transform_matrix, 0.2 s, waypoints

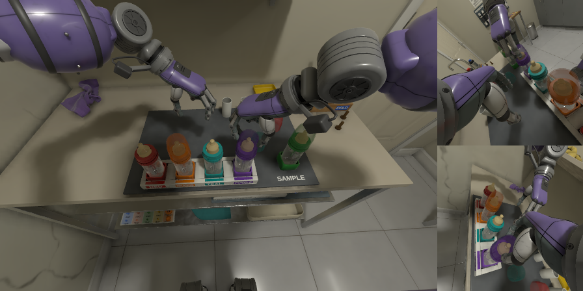R 417 -89 184, 0 -1 -100, 58 81 -1, 41, tips 15 19 124, 25 74 125, 6 74 125, -10 43 56. L 522 50 176, 1 0 -100, 11 99 0, 62, tips 15 -8 124, 23 -86 126, 6 -85 125, -10 -40 66. Base. Head -3 53. Camera 166 -4 488, 61 -3 -80, -5 -100 0
right matrix: -0.813 0.582 0.000 0.417 0.582 0.813 -0.007 -0.089 -0.004 -0.006 -1.000 0.184; gripper: 0.041; thumb: 0.015 0.019 0.124; index: 0.025 0.074 0.125; middle: 0.006 0.074 0.125; ring: -0.010 0.043 0.056
left matrix: -0.994 0.112 0.007 0.522 0.112 0.994 -0.003 0.050 -0.007 -0.002 -1.000 0.176; gripper: 0.062; thumb: 0.015 -0.008 0.124; index: 0.023 -0.086 0.126; middle: 0.006 -0.085 0.125; ring: -0.010 -0.040 0.066
base: 0.000 0.000 0.000
head: -0.048 0.920

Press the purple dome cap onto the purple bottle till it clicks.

right matrix: -0.814 0.582 0.000 0.417 0.582 0.814 -0.007 -0.089 -0.004 -0.006 -1.000 0.179; gripper: 0.025; thumb: 0.017 0.042 0.119; index: 0.023 0.062 0.123; middle: 0.006 0.064 0.122
left matrix: -0.994 0.112 0.006 0.522 0.112 0.994 -0.003 0.050 -0.007 -0.003 -1.000 0.176; thumb: 0.015 -0.009 0.124; index: 0.023 -0.085 0.126
